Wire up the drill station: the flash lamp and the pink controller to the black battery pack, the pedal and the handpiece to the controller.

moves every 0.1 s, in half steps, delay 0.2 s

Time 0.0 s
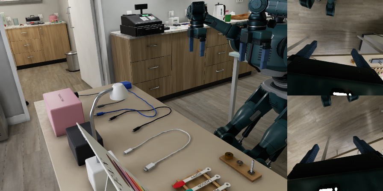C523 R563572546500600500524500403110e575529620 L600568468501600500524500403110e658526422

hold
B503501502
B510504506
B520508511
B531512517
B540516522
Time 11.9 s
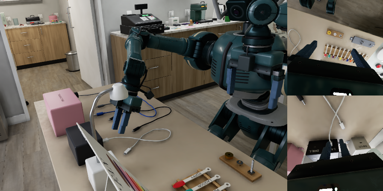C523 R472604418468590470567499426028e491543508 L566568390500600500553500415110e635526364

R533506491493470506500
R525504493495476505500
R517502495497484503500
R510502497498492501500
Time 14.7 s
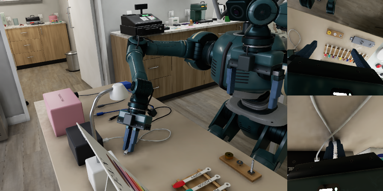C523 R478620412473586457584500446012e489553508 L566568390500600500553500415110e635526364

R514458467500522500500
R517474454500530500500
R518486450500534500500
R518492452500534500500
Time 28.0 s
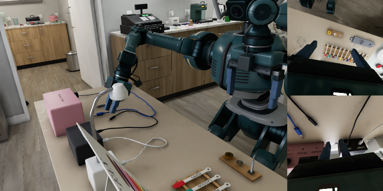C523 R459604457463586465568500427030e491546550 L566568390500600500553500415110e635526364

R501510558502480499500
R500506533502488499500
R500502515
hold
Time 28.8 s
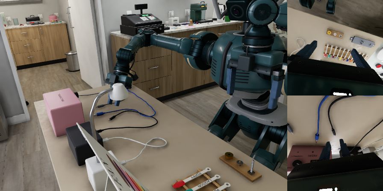C523 R460606475471586459582500443030e499553569 L566568390500600500553500415110e635526364

R491550490500494500500
R494548491
R497542495500498500500
R499534496
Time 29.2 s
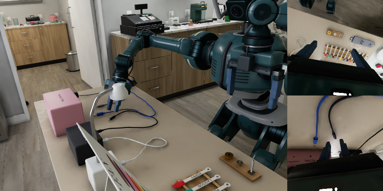C523 R458614473472586458584500445030e497554567 L566568390500600500553500415110e635526364

R500524500
R500518500
hold
hold
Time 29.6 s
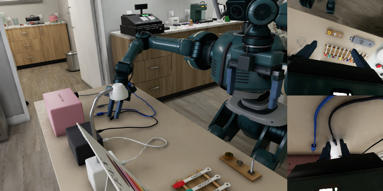C523 R458620473472586458584500446030e496556566 L566568390500600500553500415110e635526364

hold
R500504500500500500471
hold
hold
hold
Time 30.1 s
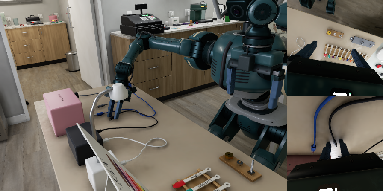C523 R458621473472586457584500446023e496556566 L566568390500600500553500415110e635526364

hold
hold
R498490501
R494462500500504500500
R481450497500514500500e500474494
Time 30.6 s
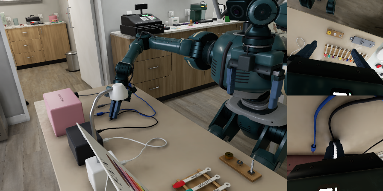C523 R458621473472586457584500446010e496556566 L566568390500600500553500415110e635526364

R467464492500528500500e492474479
R454484489500536500500
R449494488500540500500
R452496490500538500500
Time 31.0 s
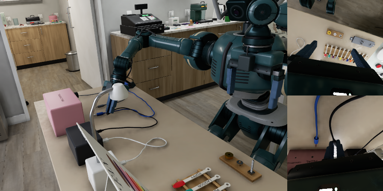C523 R454613472468586460578500437010e496553564 L566568390500600500553500415110e635526364

R458496490501534502500
R462496489501528502500
R464498491500522500500
R468500490500514500500
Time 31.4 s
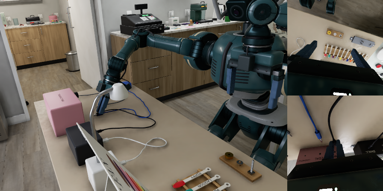C523 R444612470459586470558500419010e492551556 L566568390500600500553500415110e635526364

R474500488
R483500490
R492498494498500501500
hold
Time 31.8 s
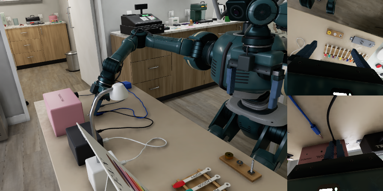C523 R438612468456586475549500413010e490550549 L566568390500600500553500415110e635526364

hold
hold
R495500497
R490500494502502499500
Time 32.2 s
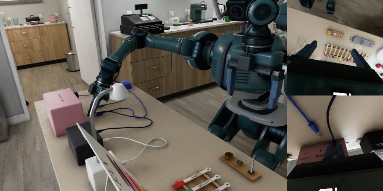C523 R437612467456586475549499413010e490550549 L566568390500600500553500415110e635526364

R488500493
R485500491
R483498492
R481496491
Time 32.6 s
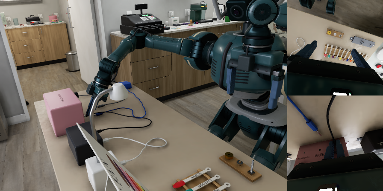C523 R435612466456586476548500412010e489550547 L566568390500600500553500415110e635526364

R476496488
R474496486
R479496489497500505500
R481494491
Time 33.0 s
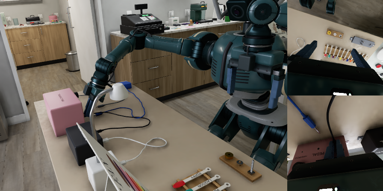C523 R432612464458587477548500412010e489551544 L566568390500600500553500415110e635526364

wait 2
R488496495
R496498499
R500498500
R502500501
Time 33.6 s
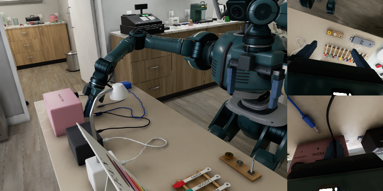C523 R432612464457587477548500412010e488551543 L566568390500600500553500415110e635526364

hold
hold
R502498501500500500523
hold
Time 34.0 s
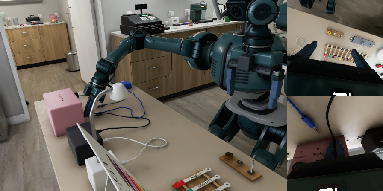C523 R432612464455586475548500412010e489551545 L566568390500600500553500415110e635526364

hold
hold
hold
hold
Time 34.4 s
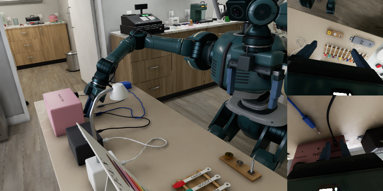C523 R433612465455586475548500412033e489551545 L566568390500600500553500415110e635526364

R502498501
R512484507
R523468517e510478524
R534464535500504500500e515482540
R540474551500510500500e521490555
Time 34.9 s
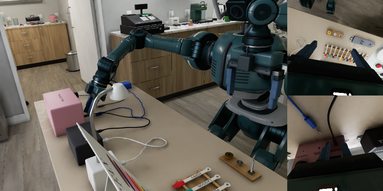C523 R434609466455586475548500412033e489550546 L566568390500600500553500415110e635526364

R540490564499514498500
R534502566499516498500
R525508556500514500500
R517506541500512500500
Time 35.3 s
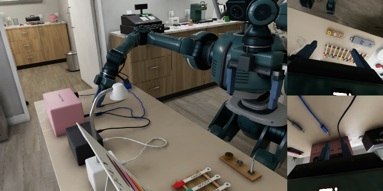C523 R442605477454586478541499409033e493548557 L566568390500600500553500415110e635526364

R509502520
hold
R500500500
hold
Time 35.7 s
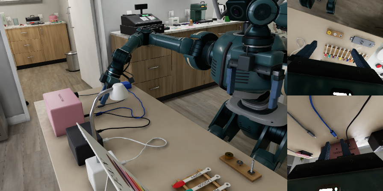C523 R446606484453586481535499406033e497550565 L566568390500600500553500415110e635526364

R498502501502498499500
R494510500500492500500
R491520498500482500500
R487526499500476500500
R485530498500474500500
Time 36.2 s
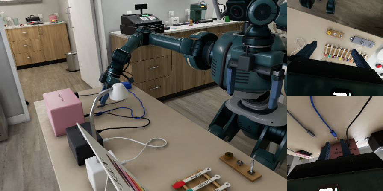C523 R445607484453586481537499407033e497550565 L566568390500600500553500415110e635526364

R487530497500474500500
R489530499500478500500
R494532500500486500500
R496536501500492500500
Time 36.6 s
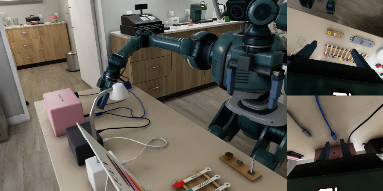C523 R442613483457586473554500416033e497553566 L566568390500600500553500415110e635526364

R500532500
R500522500
R499510498
R500504500
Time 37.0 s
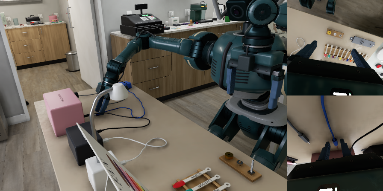C523 R441620483460586470560500420033e496556566 L566568390500600500553500415110e635526364

hold
hold
R500504500500500500467
hold
hold
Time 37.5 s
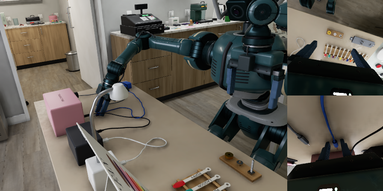C523 R441620483459586470560500420033e496556566 L566568390500600500553500415110e635526364

hold
hold
hold
R498492501
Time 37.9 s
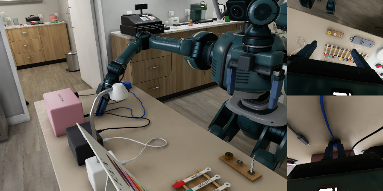C523 R441620483459586469560500420014e496556566 L566568390500600500553500415110e635526364

R499472502500502500500e502486499
R491458504500508500500
R484460508500514500500
R475474509500518500500
R472488503500516500500
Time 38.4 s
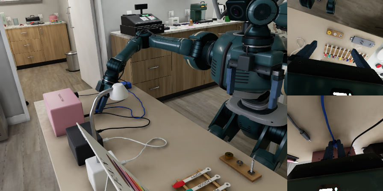C523 R441616484459586471558500418014e497554566 L566568390500600500553500415110e635526364

R472496497500510500500
R478500493
R486500493
hold
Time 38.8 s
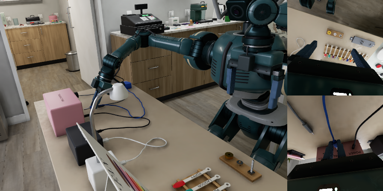C523 R435612485456586475549499413014e496552563 L566568390500600500553500415110e635526364

R498500499
hold
hold
hold
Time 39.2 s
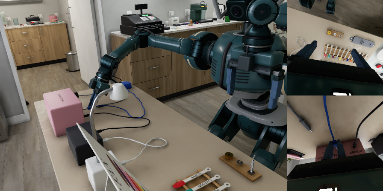C523 R433612484456586475549500413014e495552562 L566568390500600500553500415110e635526364

R495500497
R490498494
R488498493500502500500
R487500491
R485500491
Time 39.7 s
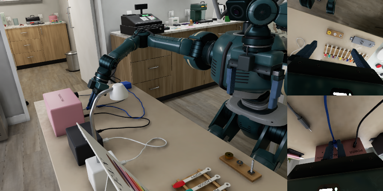C523 R432612483456586475548500413014e494552561 L566568390500600500553500415110e635526364

R481500491
R479498489
R478498487501500502500
R476496486
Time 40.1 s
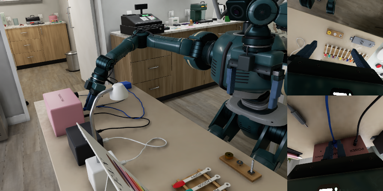C523 R429612481456586475548499412014e493552558 L566568390500600500553500415110e635526364

R476494486
R471494483
R468494481
R478494487
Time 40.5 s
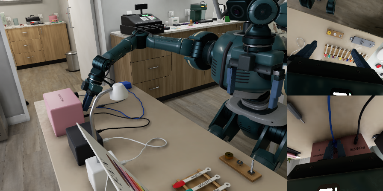C523 R426612479457587476548500412014e491552554 L566568390500600500553500415110e635526364

hold
hold
R490496494
R496498499
R500498500
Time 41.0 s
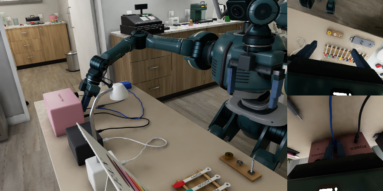C523 R424612479458588477548500412014e490552551 L566568390500600500553500415110e635526364

R502500501
hold
hold
R502500501500500500517
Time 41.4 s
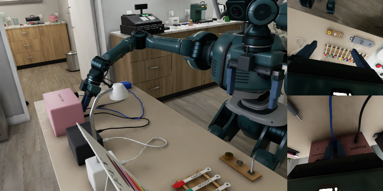C523 R424612479455586476548500412014e491552553 L566568390500600500553500415110e635526364

hold
hold
hold
R502496501
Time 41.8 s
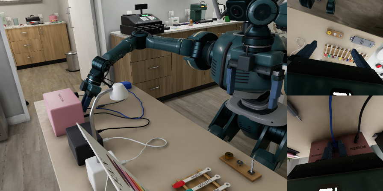C523 R425612479455586475548500412024e491553554 L566568390500600500553500415110e635526364

R512482507
R525466516e513484526
R536460534e522484544
R544464550
